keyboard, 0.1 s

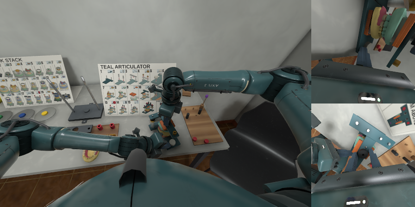R 54 410 297, 0 100 0, 41 0 91, 35. L 53 506 221, 68 67 30, 61 -74 26, 0. Base. Head -8 46. Camera 535, 0 72 69, 100 0 0

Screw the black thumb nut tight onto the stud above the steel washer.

R> w1 x5
